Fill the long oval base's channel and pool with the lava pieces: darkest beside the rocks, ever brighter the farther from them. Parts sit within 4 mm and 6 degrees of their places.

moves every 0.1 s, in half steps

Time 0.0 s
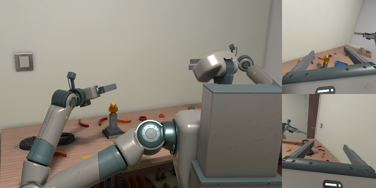C515 R562552604403507521521492597128e689604574 L457575550537507593589468467128e416639442

R502498497 L501498498
R502494497 L501494498
R502486497e500490500 L501486498e500488500
R501474498e500478500 L502474497e500476500
R501462498e500464500 L502462497e501462498
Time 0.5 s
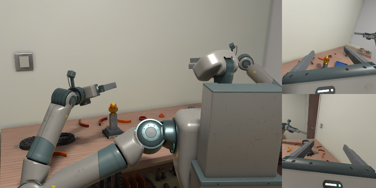C515 R562551604403507521521492598128e689602574 L457574550537507593589468467128e416637442

R502452497e499456502 L504450498e499452502
R504440498e497446501 L503438499e495442504
R504432498e496440502 L503432499e493436508
R503438499e497442501 L502438497e495440504
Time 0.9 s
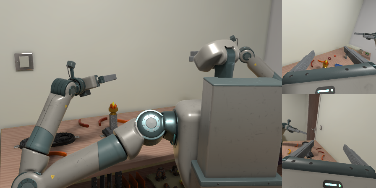C515 R562541604403507521521492598128e688593574 L457563550537507593589468467128e415628443

R501446498e499450502 L502446497e499448502
R501448498e500450500 L501448498e500448500
R502446497e500450500 L503446499e500446500
R502444497e500448500 L503444499e500446500
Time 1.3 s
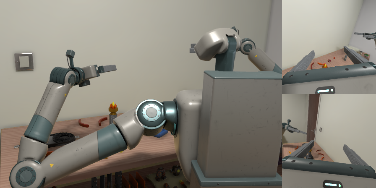C515 R562532604403507521521492598128e688583574 L457554550537507593589468467128e415618443

R504446498e500450500 L502444497e500446500
R504446498e500450500 L502446497e500448500
R504448498e500450500 L502446497e500448500
R501446498e500448500 L504446498e499446502
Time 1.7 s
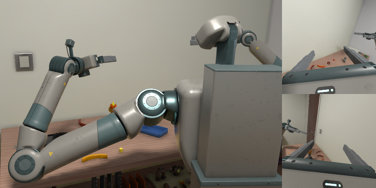C515 R562521604403507521521492598128e688574574 L457544550537507593589468467128e415609443

R501446498e500450500 L504446498e500448500
R502444497e499448502 L501444498e500446500
R502446497e500448500 L501444498e500446500
R502444497e500448500 L501444498e500444500
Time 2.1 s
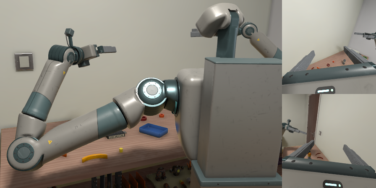C515 R562512604403507521521492598128e688564574 L457534550537507593589468467128e415599443

R504448498e500450500 L504448498e501448498
R504456498e501456498 L504456498e506456494
R504470498e504468498 L502468497e506468494
R502482497 L502482497e503482495
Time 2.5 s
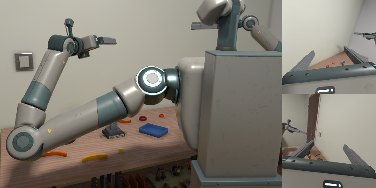C515 R562504604403507521521492598128e689556574 L457526550537507593589468467128e416591442

hold
hold
R503496499
hold
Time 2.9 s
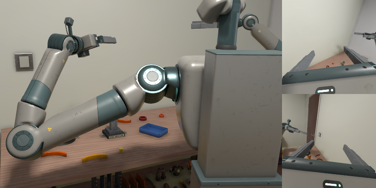C515 R562503604403507521521492598128e689555574 L457526550537507593589468467128e416590442

hold
hold
B500494502
B501483505
B503468509
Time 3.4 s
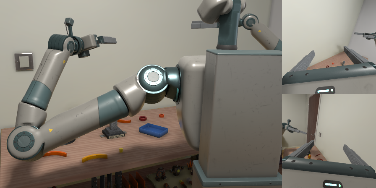C515 R562503604402508521520492598128e691555575 L458526550536507593589467468128e419590441

B504456512
B504446515
B505441516
B505440517
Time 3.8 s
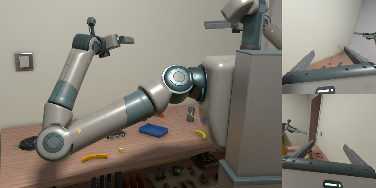C515 R581503607402507517516492598128e708556583 L478525548532507594590468471128e442590438

B505444516
B504450514
B504459512
B502471509
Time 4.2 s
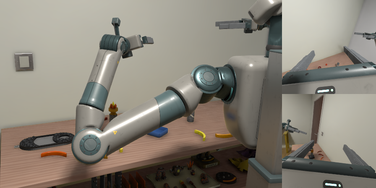C515 R597503611401507512512492599128e725555592 L497525547528507596592468476128e465590435

B501485504
hold
hold
hold
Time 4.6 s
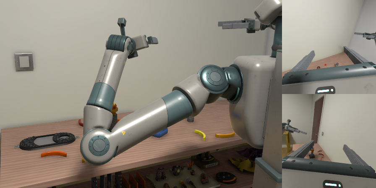C515 R598503611401507511511492599128e727555594 L499526547527507596592468476128e469590435

hold
hold
hold
hold
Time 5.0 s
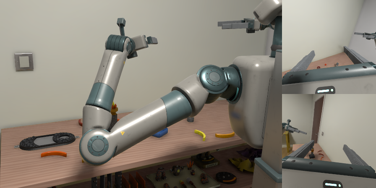C515 R599503611401507512511492599128e728555594 L499526547527507596592468476128e469590435

hold
L503546510495504504490
L507588528488510506500
L515606558475522514500
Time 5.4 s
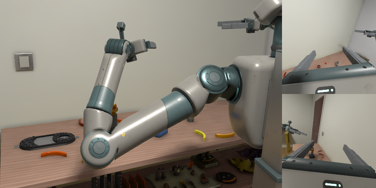C515 R599503611401507512511492599128e727555594 L499533549529510595592469475118e471593434

L517594585463532520500
L520584601455538527500e420376578
L519582606455540531500e421356598
L516582603457542535500
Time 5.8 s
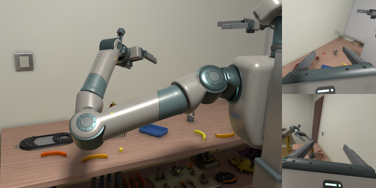C515 R598503611401507512511492599128e727555594 L502549566546537581589474462118e460576445

L511580600457544538500
L506584596459544542500
L500584594461546543500
L493586587464546546500
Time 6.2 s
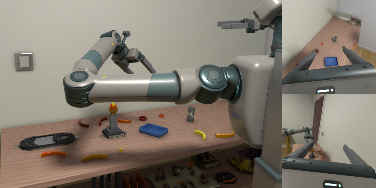C515 R598503611401507512511492599128e728555594 L503565584552567553580483443118e452550470

L487586582467546548500e511370664
L475584574470546550500e527378662
L467584568474548553500e543386658
L456582560476548552500e553402651
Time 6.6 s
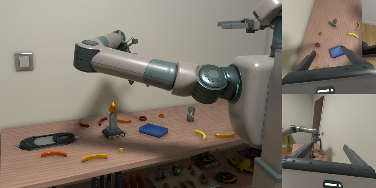C515 R598503611401507512511492599128e728555594 L500579597543586527567490426118e455529499

L446584552478548553500e558424640
L430584545482548554500e561440627
L416584537486550557500e557460609
R502498497 L397580531489550556500
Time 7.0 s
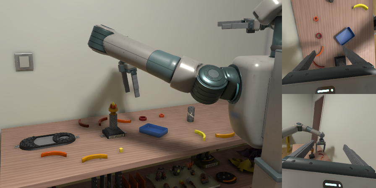C515 R599503611401507512511492599128e728555594 L487596607514599503540497408118e465517521

L387578526490550557500
L382574525493548557500
L385574525496548556500
L389572525500550557500e515522541
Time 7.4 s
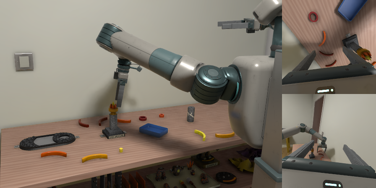C515 R599503611401507512511492599128e728555594 L469609611485599498514500401118e471517532

L396570523501550556500e507528530
L415564517503542547500
L439552512504530535500
L461540509505520524500
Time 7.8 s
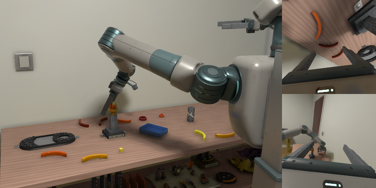C515 R599503611401507512511492599128e728555593 L450623615453588507484499401118e471521537

L476530505504514515500
L487520501
L496510499
L498504499502500501500
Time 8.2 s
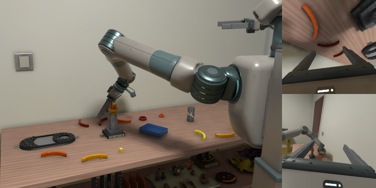C515 R599503611401507512511492599128e728555593 L447627616448585511478499402118e471523538

L501500498502500501500
hold
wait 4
L502496497
L502494497
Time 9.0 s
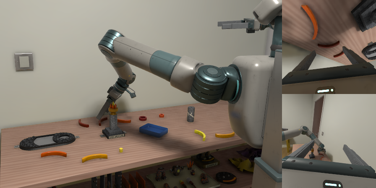C515 R599503611401507511511492599128e728555593 L447628616448585511478500402118e471524538

hold
hold
hold
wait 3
L501514496
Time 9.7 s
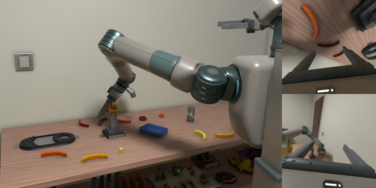C515 R599503611401507511511492599128e728555593 L447627616448585512478500402118e471523537

L499530494
L499536494
L500528497
L501516498
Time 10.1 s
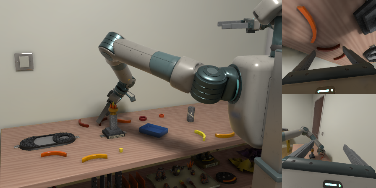C515 R599503611401507512511492599128e728555593 L447633616448585511478500402118e472526539

L501510498
L501504498
hold
hold
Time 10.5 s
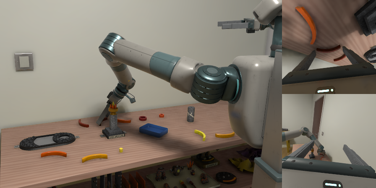C515 R599503611401507511511492599128e728555593 L447635616448585511478500402118e472527540

L504498498500500500480
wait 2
L501498498
hold
L501498498500500500493
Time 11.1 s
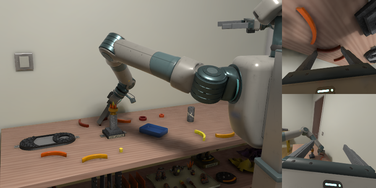C515 R599503611401507512511492599128e728555593 L447635616448585511478500402103e472527540

hold
L501498498500500500504
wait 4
L500478497
L496460495e495488486
L479448487500496500500e489486477
L459452475500490500500e486490472
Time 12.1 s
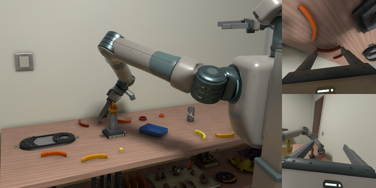C515 R599503611401507511511492599128e728555594 L446630615448585511479500402103e471525537

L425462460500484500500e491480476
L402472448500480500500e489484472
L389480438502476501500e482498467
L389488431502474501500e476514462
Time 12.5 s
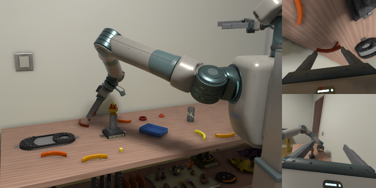C515 R599503611401507511511492599128e728555593 L430625607447585505490500401103e468522530

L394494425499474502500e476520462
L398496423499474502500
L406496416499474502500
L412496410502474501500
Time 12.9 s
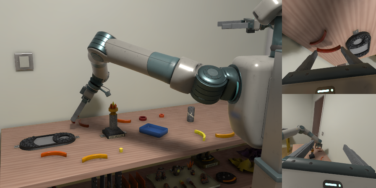C515 R598503611401507511511492599128e728555593 L411624594447585497506500400103e463526522

L420496404500476503500
L426496398499476502500
L433496391499474502510
L442496393500476500500e477520441
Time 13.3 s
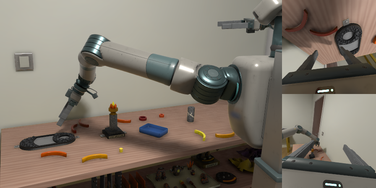C515 R598503611401507511511492599128e728555593 L397624576448585489521500402108e458528512

L463496426500484500490e484518458
hold
L500496490
hold
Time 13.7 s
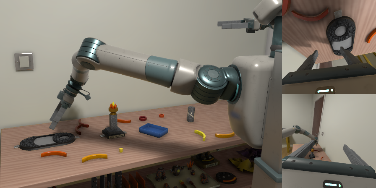C515 R598503611401507512511492599128e728555593 L392624567449585485528500404098e456530505

hold
hold
L520488507503502492520
L541480518506504482500
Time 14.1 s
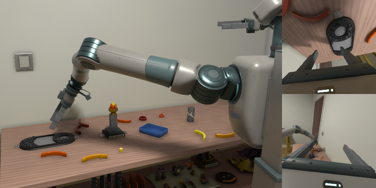C515 R598503611401507512511492599128e728555593 L393624567450585485528500404107e456530505

L570478534508508469500
L587486544511510458500
L599494551513512452500
L604500551511512451500
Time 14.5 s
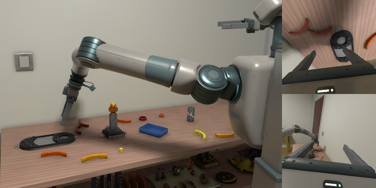C515 R599503611401507511511492599128e728555593 L407622574470595493523500403118e456529504

L603504549509510454500
L597506544507508460500
L580512534507506470500
L556518521505506479500
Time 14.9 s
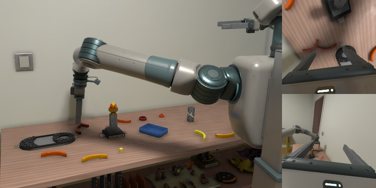C515 R599503611401507512511492599128e728555593 L423623583494600499517500401118e457530507

L533516509504504488500
L518512503e504500518
hold
hold
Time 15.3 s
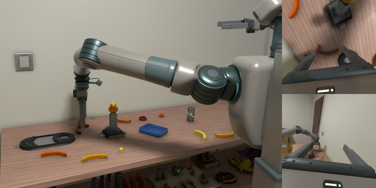C515 R598503611401507512511492599128e728555593 L428626584499600500515500401118e457530509

hold
hold
hold
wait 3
L502498497500488497491
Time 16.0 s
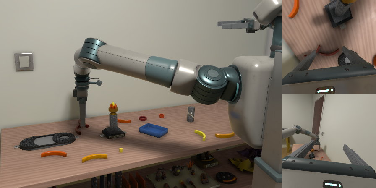C515 R599503611401507511511492599128e728555594 L428626584500600500515500401118e457530509

L504498498501472496500
L504496501503454492500
L505496504504440491500
L503496502506432489500
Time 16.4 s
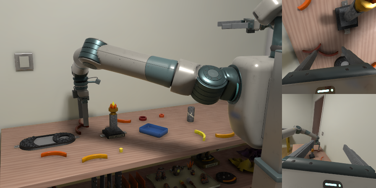C515 R599503611401507511511492599128e728555594 L428626585504600502544500410109e457530509

L502496504506430489500
L502494504507430490500
L501494506509430492500
L501496506510430493500
